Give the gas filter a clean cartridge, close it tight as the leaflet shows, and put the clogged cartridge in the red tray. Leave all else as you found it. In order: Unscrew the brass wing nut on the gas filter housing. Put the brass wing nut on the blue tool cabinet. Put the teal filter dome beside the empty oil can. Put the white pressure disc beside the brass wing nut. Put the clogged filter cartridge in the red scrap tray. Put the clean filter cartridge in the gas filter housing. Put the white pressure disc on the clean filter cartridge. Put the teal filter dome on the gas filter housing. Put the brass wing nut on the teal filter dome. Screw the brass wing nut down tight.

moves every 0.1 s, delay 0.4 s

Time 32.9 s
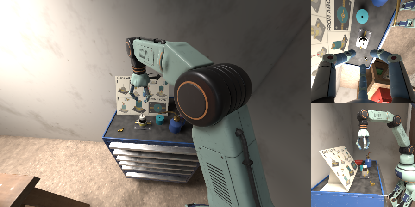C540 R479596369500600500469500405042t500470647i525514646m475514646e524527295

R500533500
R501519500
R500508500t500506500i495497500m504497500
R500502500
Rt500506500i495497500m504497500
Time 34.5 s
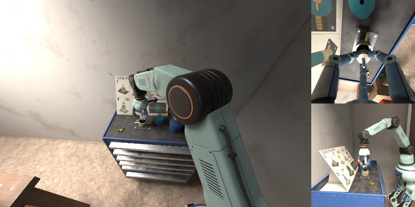C540 R478622369500600500469500405026t500480647i518511647m481511647e521531299

R500486500
R499472500
R494469500
R486476501500499500500
R467488502500497500500
R452504502500495500500
R449524502500494500500
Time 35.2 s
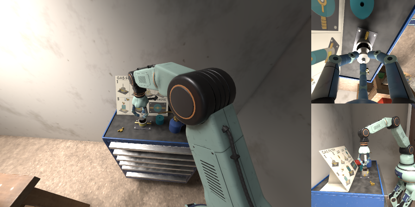C540 R478614369500600500469500405026t500480646i518511647m481511646e522529297

R456539502500494500500
R470551501500496500500
R484556501
R493548500
R498536500
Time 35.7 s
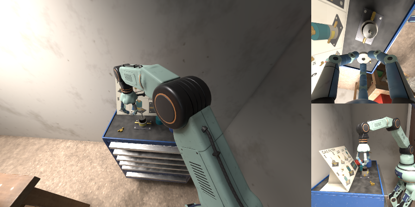C540 R456619370501600500477500403026t500480646i519510647m481511646e509542303

R500520500
R501510499
R500502500
hold
hold
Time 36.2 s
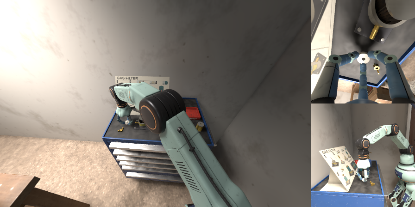C540 R451640370501600500478500402026t500480646i519510647m481511646e503550307

R500500500t500504499i494497498m505496498
Rt500499500i499500500m501500500
Rt500498500i502501500m498501500
R500500500t500496500i504502500m497502500
Rt500491500i508504500m493504500
Ri507504500m493504500
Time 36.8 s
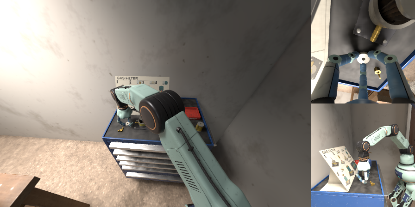C540 R451641370500600500478500402027t500480647i519511647m481511647e503550307

Rt500495500i504503500m495503500
R500498500t500496500i504503500m495503500
R500487500t500495500i504503500m496503500
R501472500t500496500i503502500m498501500
R506457500
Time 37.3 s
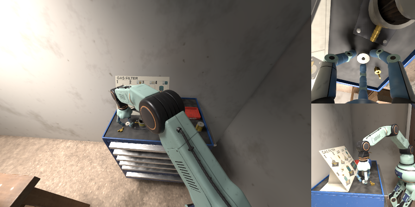C540 R451641370500600500478500402044t500470647i526514647m474515647e503550307

R513449499
R526450499
R538459499
R547474498500500500500
R549489498
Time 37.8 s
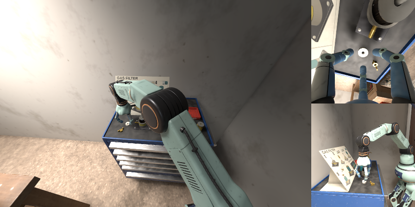C540 R453627370500600500478500402053t500465647i530517647m470517647e507543304

R536512499
R520529500
R509535500
R502530500
R500518500
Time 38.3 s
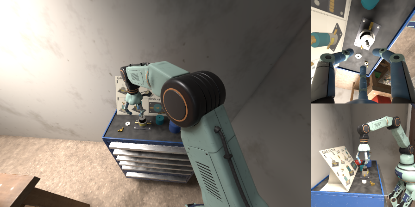C540 R476614369499600501478500402053t500465647i530517647m470517647e521530298

R500508500t500506500i495497500m505497500
hold
R500501500t500506500i495497500m505497500
Rt500506500i495497500m505497500
Rt500506500i495497500m505497500
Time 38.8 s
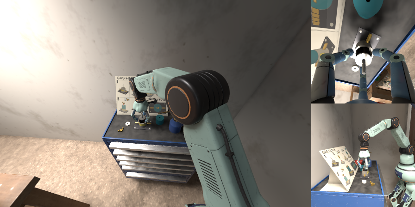C540 R478627369500600500478500402053t500465647i530517647m470517647e521532300

Rt500506500i495497500m505497500
Rt500502499i497498499m503498499
Rt500506497i492495496m508495496
Rt500510495i486492493m514492493
Rt500512495i485492493m514492493
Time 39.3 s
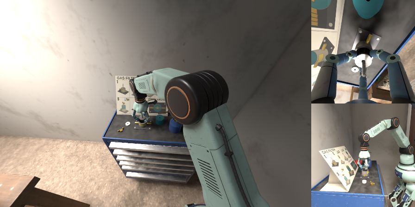C540 R478627369500600500478500402036t500475647i523513647m477513647e520532300

hold
Rt500511496
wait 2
R500486500
R500471500
R500457500
R501449500
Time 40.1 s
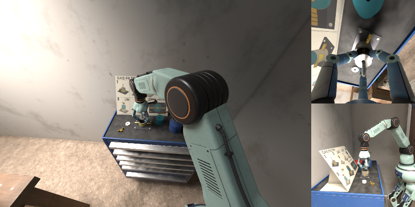C540 R478627369500600500478500402034t500476646i522512646m478512646e520532300

R504454501
R511465503
R528480509
R544491514500501500500
R553498517500504500500
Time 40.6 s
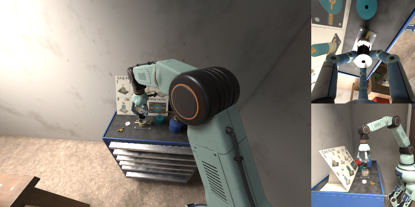C540 R479607369500600501478501402034t500476646i522513646m478513646e523528295

R557501518500506500500
R559503518500507500500
R558504518500507499500
R557504518500508499500
R559504519500508499500
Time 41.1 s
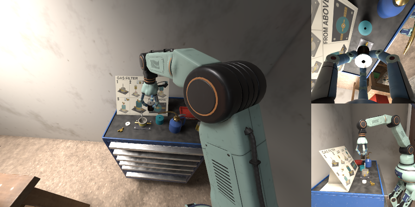C540 R502600376499600500473500404034t500476646i522513646m478513646e533525295

R559504519500508500500
R557506517500508500500
R558510518500507499500
R556514517500506499500
R551524516500504499500
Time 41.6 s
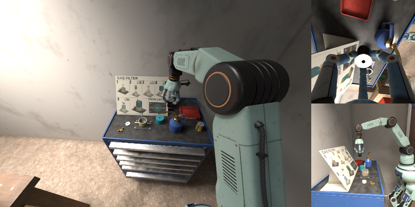C540 R531602385499600500461500408034t500476646i522513646m478513646e544527300

R542532513501502499500
R526533508501501499500
R511528503
R502516501
hold
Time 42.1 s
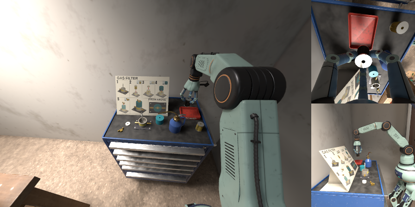C540 R560611394499600499451499413034t500476646i522513646m478513646e554534310

hold
hold
R499511500
R500521500
R500523500
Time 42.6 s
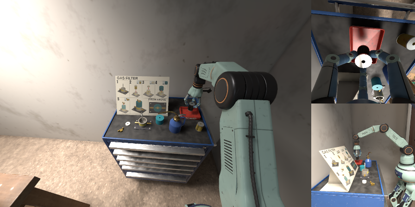C540 R565620395500600500451500413034t500476646i522513646m478513646e555536312

R500521500
R500515499
R500508500
hold
hold
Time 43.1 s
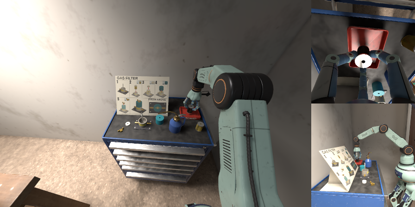C540 R565630395500600500451500413034t500476646i522513646m478513646e556539314

Rt500508497i489494495m510494496
R500500500t500503499i496498499m503498499
Rt500499500i501500500m499501500
Rt500497500i503501500m498501500
Rt500495500i504502500m496502500
Rt500490500i508505500m492505500
Rt500492500i506504500m494503500
R500497500t500496500
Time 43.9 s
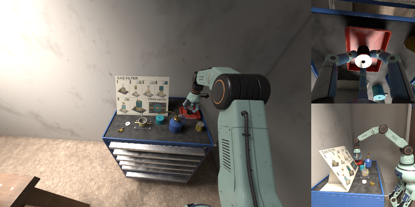C540 R565631395500600500451500413038t500474647i524514647m476514646e556539314

R500487500i501500500
R500477497
R503476487
R506481474500501500500
R509485459499503500500
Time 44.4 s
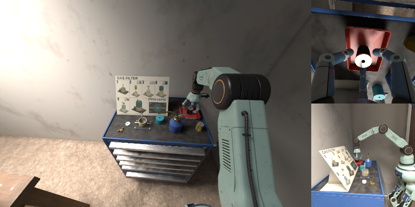C540 R565629395500600500451500413054t500465647i530518647m470517646e556538313

R512489449499505500500
R513493445500506500500
R511497448499506500500
R508504460499504500500
R506509475
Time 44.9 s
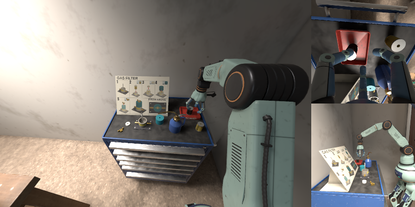C540 R569619379500600501447501415054t500465647i530517647m470517646e556525299

R503509488
R501505497
R500502500
R500501500
hold
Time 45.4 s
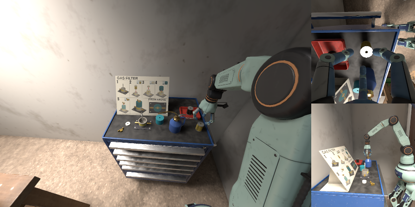C540 R573621360500600501442501418054t500465647i530517647m470517646e555517286

hold
R499509498
R498518496
R499522497
R500520499
R500514500
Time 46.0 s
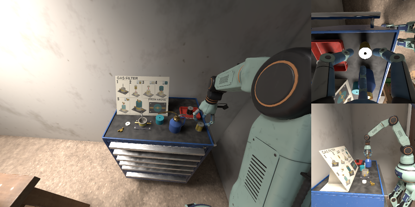C540 R573622360500600500442500418054t500465647i530517647m470517646e555518286

R500506500t500505500i495498500m504498500
hold
Rt500505500i495498500m504498500
Rt500505500i496497500m504498500
Rt500505500i496497500m504498500
